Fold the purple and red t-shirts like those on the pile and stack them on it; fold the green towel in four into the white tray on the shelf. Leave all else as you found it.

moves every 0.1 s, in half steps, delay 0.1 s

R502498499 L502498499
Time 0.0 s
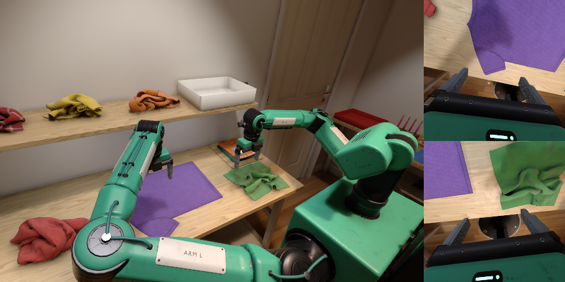C530 R551640444499600500583501556110e636600481 L458638400500600500582500557110e460597308

R505498512505504503500
R508500533511510505500
R513500553518514509500
R515500564524518510500
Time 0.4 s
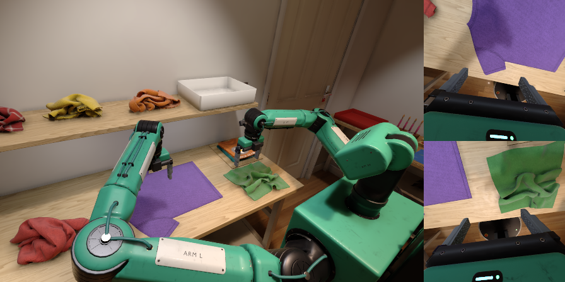C530 R551640449497600505585500552110e637600481 L457638399500600500582500557110e460597308

R516498568526520511500
R515496570526520513500
R517498570526518513500
R517498570526520511500
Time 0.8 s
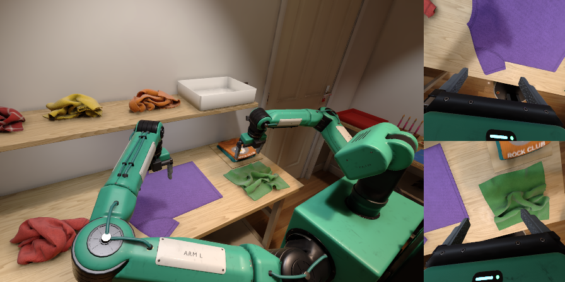C530 R554640463491597524592499539110e645598482 L458638399500600500582500557110e460598308

R516498566524518510500
R514496557522516510500
R511496538515510506500
hold
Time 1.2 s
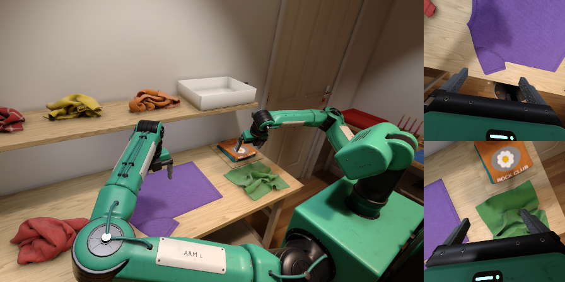C530 R557640477489590541596500527110e652598482 L458638400500600500582500557110e460598308

R501498502502502500500
hold
hold
R504504499 L504502501
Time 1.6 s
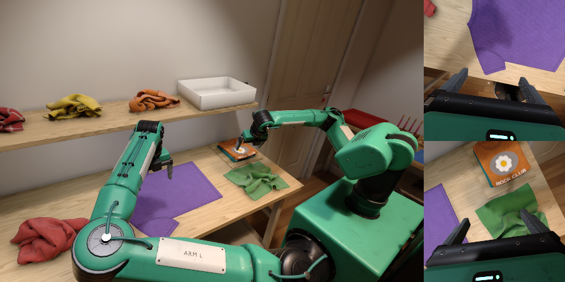C530 R557640477489590542597500526110e652598482 L458638399500600500582500557110e460598308

R504516499e502514499 L504514501e500518506
R502534499e500532498 L502532499e501536504
R502548499e500550500 L502546499e499548504
R502554500e499554504 L502552500e499550504
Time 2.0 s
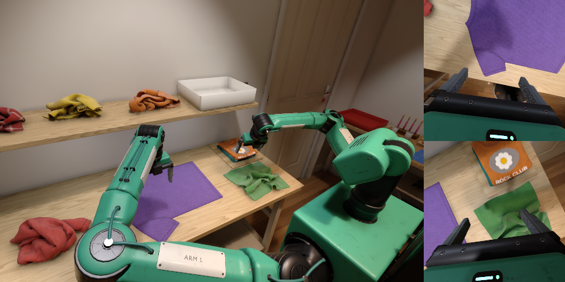C530 R557645477489590542596500526110e652601482 L458643400500600500582500557110e460601308

R502552500e500552502 L502552499e499548504
R502548499e500550502 L502548499e499548504
R502542499e500546500 L502542499e499546504
R502534499e500542500 L502534499e500542506
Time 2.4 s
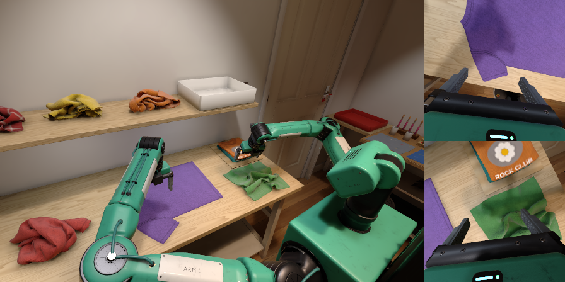C530 R557656477489590542596500526110e652611482 L458655400500600500582500557110e460611308

R502520500e500530500 L502518500e500528506
R502504499
L504496499
hold
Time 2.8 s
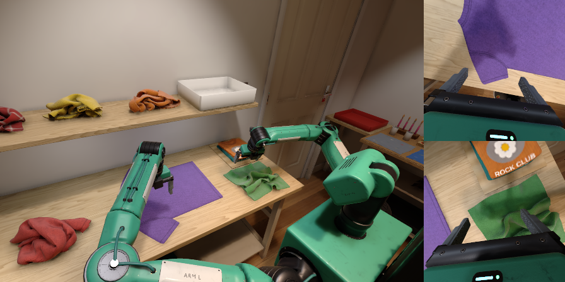C530 R557660477489590542597500526110e652617482 L458658400500600500582500557110e460618308

hold
hold
B501503500
B504512500
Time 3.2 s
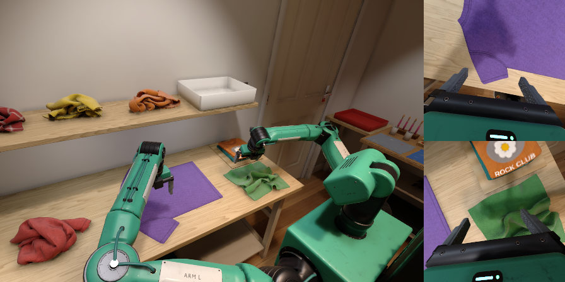C530 R557660477489590542597500526110e652617482 L458658400500600500582500557110e460617308

B509524500
B513535500
B517545500
B520553500
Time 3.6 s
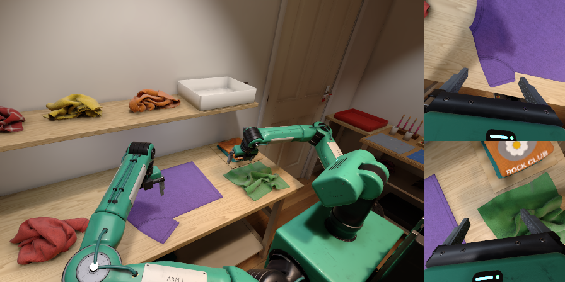C530 R546660475489590542596500526110e643617480 L447658397500600500582500557110e451617306

B522559500
B523562500
B523562500
B522560500
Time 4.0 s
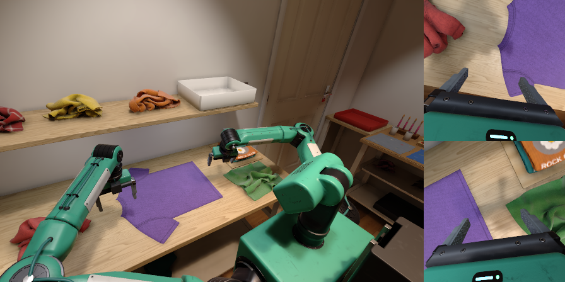C530 R520660468489590542597500526110e618617474 L421658390500600500582500557110e426617300

B521556500
B518550500
B515541500
B511530500
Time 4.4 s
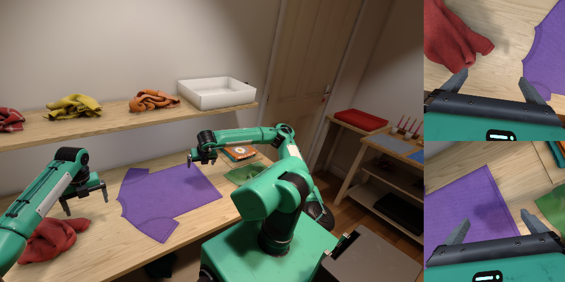C530 R496660462489590542597499526110e594617468 L397658384500600500582500557110e402617294

B507519500
hold
hold
hold
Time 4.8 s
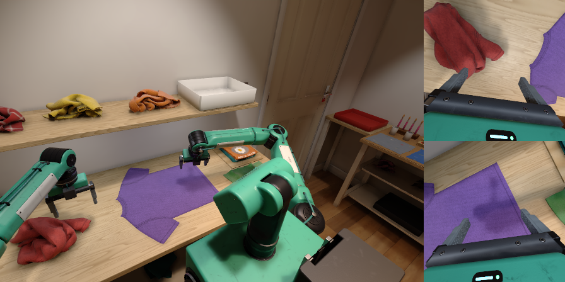C530 R490660460489590542597500526110e585617465 L390658383500600500582500557110e392617291

hold
hold
R513502491496496499494 L527498499502500500494
R527504484492494498485 L560498499502502500485
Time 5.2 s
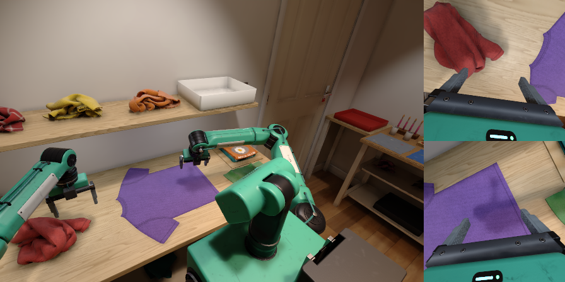C530 R490660460489590542596500526109e585617465 L391658383500600500582500557108e393617291

R538508479490492498500 L585498499501502502500
R539512475489490495491 L591502498501502502491
R540516473489488495500 L593506499502502500500e503486511
R540516471489488495491 L594508497504502501491
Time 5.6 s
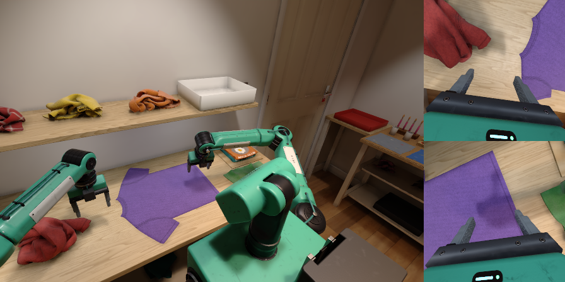C530 R497662456489593535594499533086e590619466 L408659383498600502583500556086e393617292

R540518471487488495500 L596508496504502501500
R538520471487488495491 L596510496502504500491
R537522468486488497500 L594514495502504500500
R537522468488488497492 L594516495502502500492e507478531
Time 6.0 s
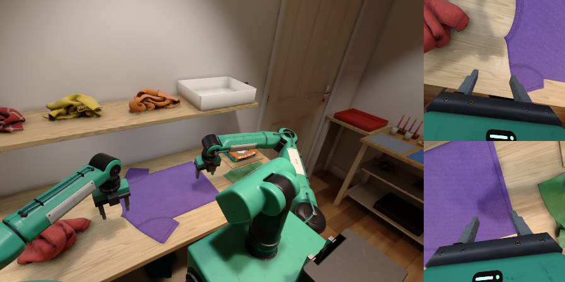C530 R505667450489596526591499541068e597622467 L427661383497600504584500554068e394614295

R537524470491490496500 L593522493502500500500
R535526470493492496492 L589530492502500500492
R532530471493494496500 L584540493
R530532471493494496493 L581546492502500500493
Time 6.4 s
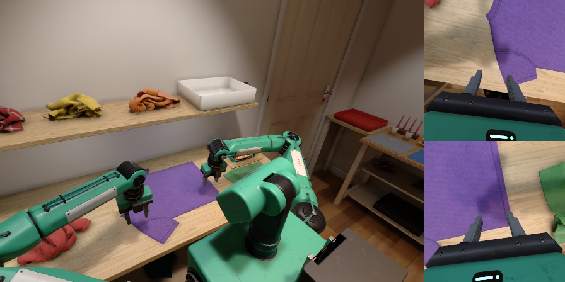C530 R512672444490598519588500548052e603626467 L446667381496600505584500554052e395610302

R530532472493492496500e517510498 L579552491
R527532474493492496495e515512500 L574556492502500500495e511492563
R522528477495494497500 L564552492e512492559
R518526480497496497500 L551542492502500499500
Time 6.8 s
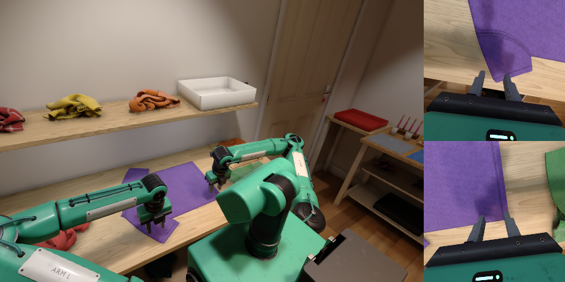C530 R518679438492599513585500552040e607629467 L462678380495600506584501554040e397608314

R510514486 L528524495
L509508496
R500498498498500500500
L500498498
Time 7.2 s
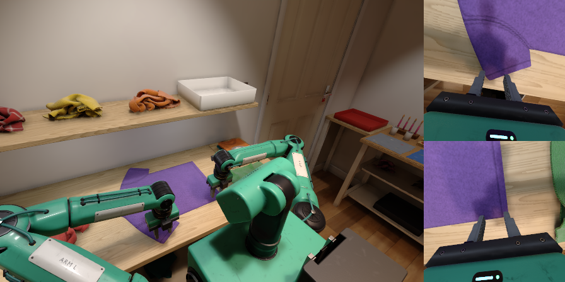C530 R519682436493599512585500553040e608631467 L467683380496600507584500554040e398607320

hold
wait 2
R501498496
L502498499
hold
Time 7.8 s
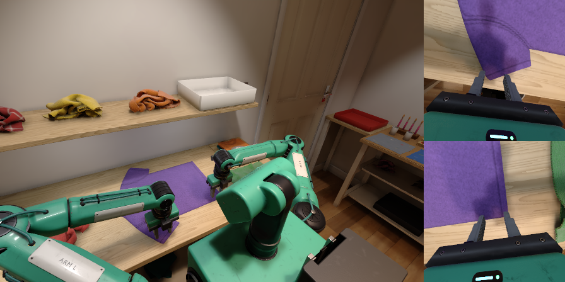C530 R520682436493599511585500553040e608631467 L467683380496600507584499554040e398607320

hold
L500498498
hold
R502502499 L500502498
R502510499 L500510498
R500518498 L500518498
R501520496 L502520500
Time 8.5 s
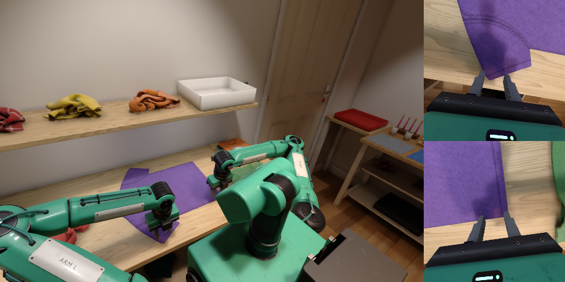C530 R520683436493599511585500553040e608631467 L467683380496600507584500554040e398608321

R501520496 L502518500
R501518496 L502518500
R500514498 L500514498
R500506498 L500506498
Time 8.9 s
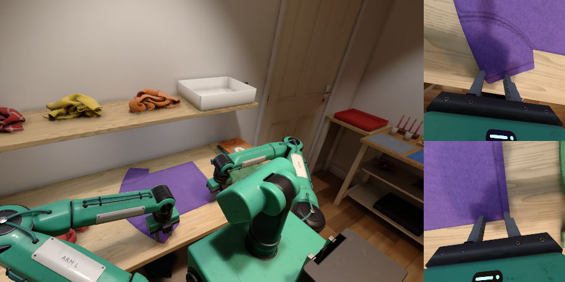C530 R520688436493599511585500553040e608634468 L468688380496600507584500554040e398610323

hold
hold
L500502500
R500502498500500500490 L500504500500500500490
R500502498500500500490 L500502498500500502490
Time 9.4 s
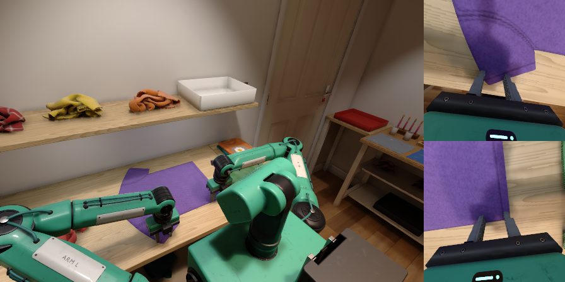C530 R520688436493599511585500553040e608634468 L468689380496600507584499554040e398611323

hold
R500502500500500500503 L500502498500500500503
hold
R500502500500500500490 L500502498500500500493
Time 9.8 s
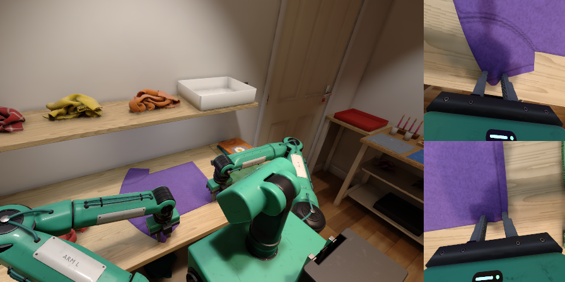C530 R520688436493599511585500553033e608634468 L468689380496600507584500554031e398611323

R502502500500500500490 L500502500500500502490
R502502500502500500490
L499502498500500500503
R500502498500500498496
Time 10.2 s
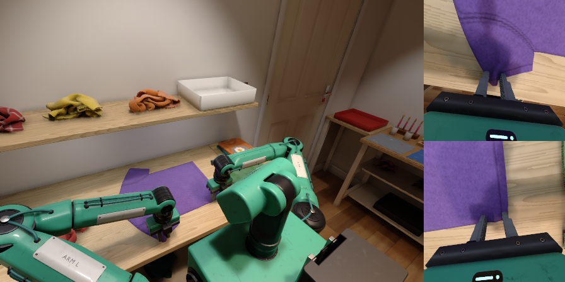C530 R520688436492599512585500553029e608634468 L468689380495600507584500554023e398610324

R500502498500500498503 L500502498
R500502498500500500500
hold
hold
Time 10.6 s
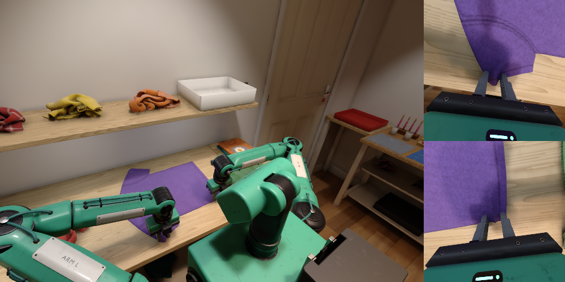C530 R520688436493599512584500554026e608634468 L467689380496600508584499554026e398611323

R500502500500500500491 L500502498500500500490
L500502498500500500490
R500502498500500500490
R502502499500500500503 L500502498500500502504
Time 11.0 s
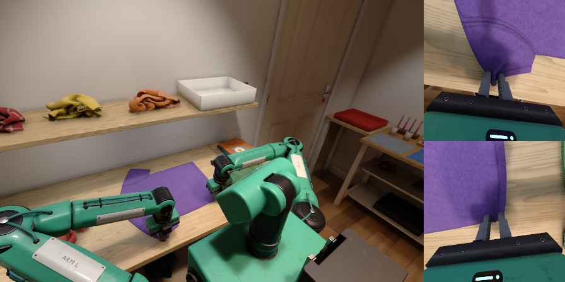C530 R520688436492599512584500554017e608634468 L468689380496600508584499554017e398611323

hold
hold
R500502500
hold
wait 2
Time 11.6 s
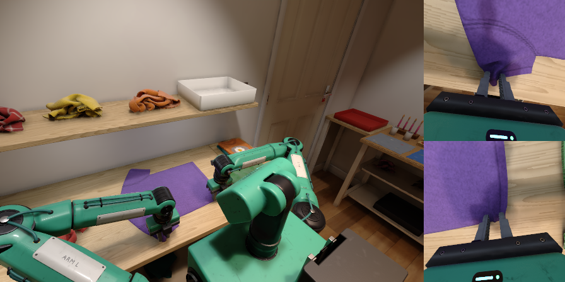C530 R520688436492599511584500554020e608634468 L467689380495600508584500554020e398610323

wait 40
R500502498500500500490 L500502498500500500490
R500502498500500500490 L500502498500500500490
R500502500500500500496
R500502500500500500503 L500502498500500500503
hold
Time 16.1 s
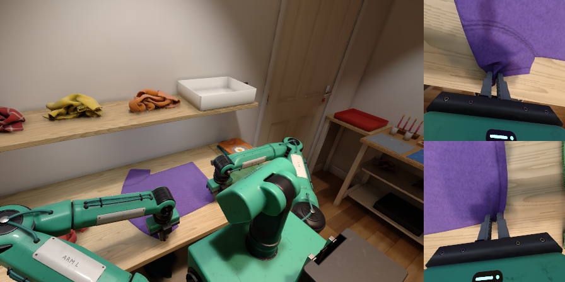C530 R520688436492599511584500554012e608634468 L468689380495600508584500554011e398611323

R500502498502500500493 L500502498500500500493
R500502500502500500493 L500502498500500500493
hold
R502502500500500500503 L500502498498500500504
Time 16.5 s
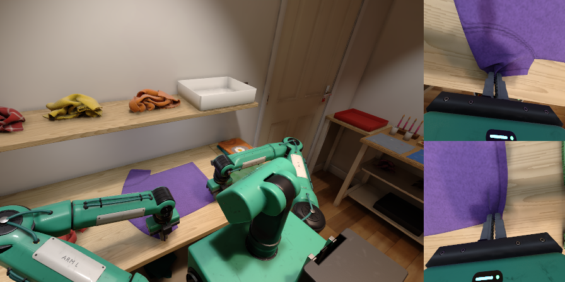C530 R520688436492599512584500554005e608634468 L468689380496600508584499554005e398611323

R502502500500500500495 L500502498498500500495
hold
hold
hold
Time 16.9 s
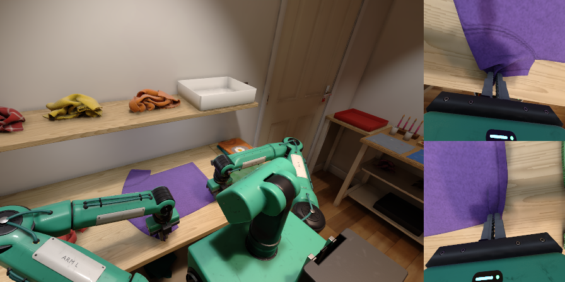C530 R520688436492599512584500554003e608634468 L468689380496600507584499554007e398611323

hold
hold
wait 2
R500494500 L498484501501500502500
R500484502 L494464507503500503500
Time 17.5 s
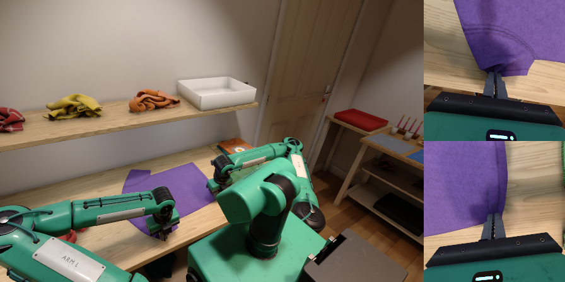C530 R520688436492599512584500554003e608634468 L468689380496600507584500554003e398611323

R499474504 L491448512505500503500
R499470506 L489442518505500503500e508472484
R496470507499500498500 L484440523e508474485
R494474509495500495500 L480444528500500500500e508482492
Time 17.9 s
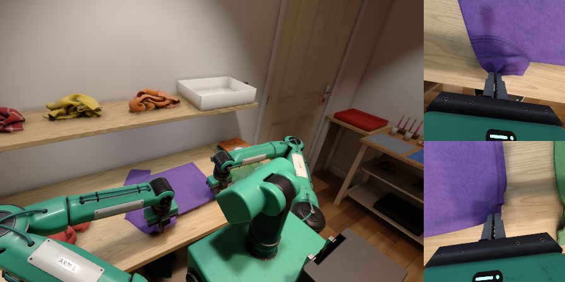C530 R519683437492599512584500554003e608633468 L465678383493599511584500554003e399606320

R491476512493500494500 L478450531497500497500
R490480514493500496500 L476454537497500497500
R489482518491502496500 L473462541495500497500
R489486520491500494500 L472470545494500499500
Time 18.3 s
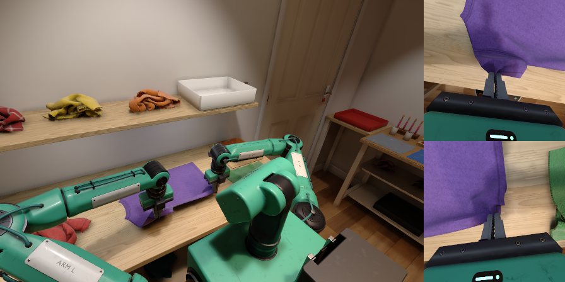C530 R517679440496600506584500554003e607631468 L460668390495600508584499554003e400604319

R486490521491500494500 L467484549493500496500
R486494521489500493500e483498502 L466494551493500496500
R486496523489500493500e483498502 L466500551493500496500
R486496523489500493500 L466500551493500496500
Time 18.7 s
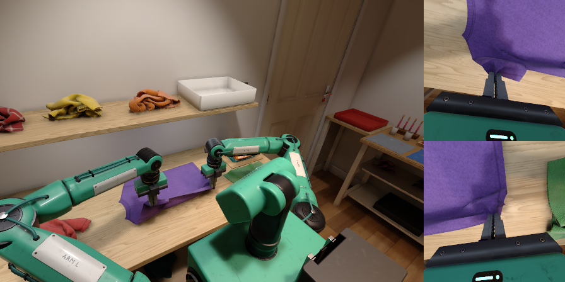C530 R514677445501600499584500554003e604630468 L453665401498600502585500553003e400605324

R486496523489500493500 L466500551491500494500e507510537
R484498521487500493500 L468504552491500494500e509510539
R486502521488500491500 L469512548489500493500e510516544
R487506519488500491500 L470522546487500493500e509524548
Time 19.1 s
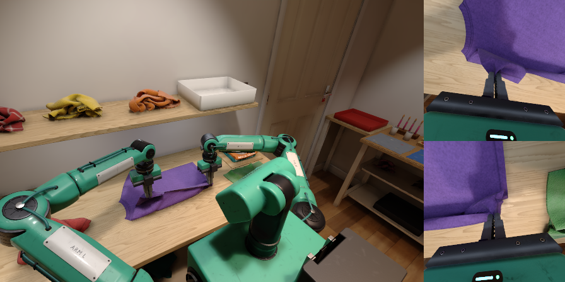C530 R511677449506599490584500554003e600631468 L446666412503600495584500553003e402607331

R487510517487500493500 L473528543486500490500e510528550
R490512516487500493500 L476534539486500490500
R490514514486500490500 L477538535484500490500
R490514514486500490500 L477540533482500489500
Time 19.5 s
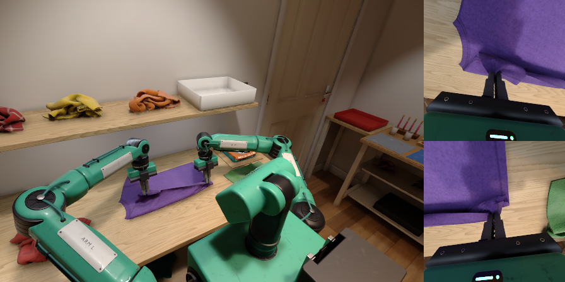C530 R508679453513597480584500554003e595633469 L440672421510598485585499553003e404612341

R491516512484500490500 L480540530480500489500
R494516509484500490500 L485538525478500488500
R496514507484500490500e475504500 L489534518480500489500
R497512503488500491500e480498499 L491528512484500490500
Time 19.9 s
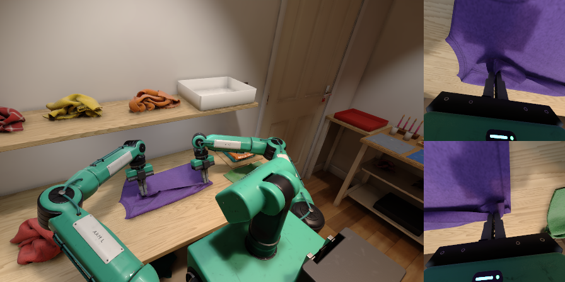C530 R506683456520593469584500554003e589636470 L436681427519593470584500554003e407620352

R500504502493500494500e488498499 L495514505491500494500
R500500498
L502498499
hold
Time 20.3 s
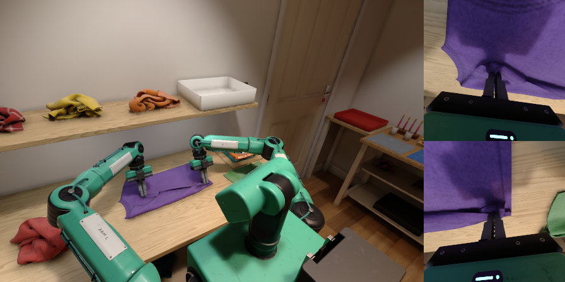C530 R506684457523591464584500554003e586636469 L435684428523591464584500554003e409624356

hold
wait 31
R503494495 L501492494
R506490491 L504484491
R509486488 L508476485
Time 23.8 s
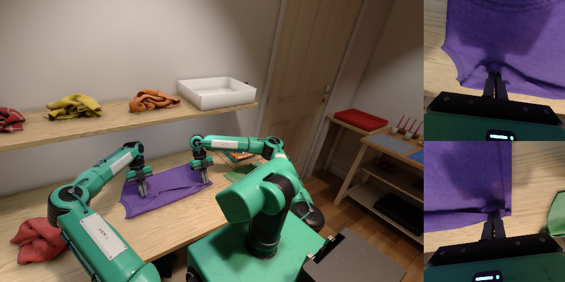C530 R506684456523591464584500554003e587636469 L435684428523591464584500554003e409624356

R512486486 L511476482
R515488483 L511478480e498484491
R515490481498500500500 L514484479498500500500
R515498483495500497500 L513498483495500497500
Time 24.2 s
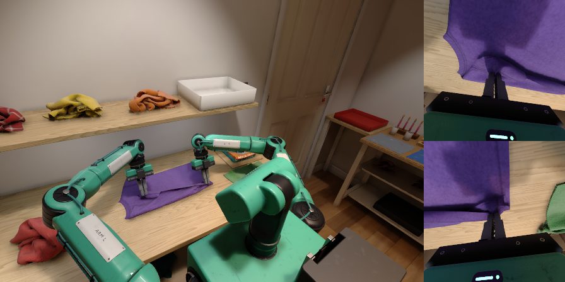C530 R508681454523591465584499554003e589635469 L437679425523591465584500554003e408621354

R512508486491500494500 L510512486491500494500
R508512492491500494500 L504520491491500494500
R505510495493500496500 L501518494495500497500
R505506495 L503510497
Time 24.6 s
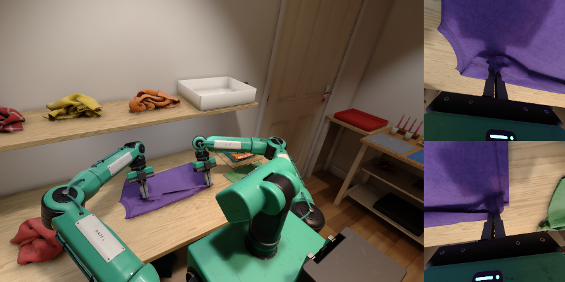C530 R511683451526588460584500554003e590636470 L439681423526588460584500554003e407623354

R503502497
hold
hold
hold
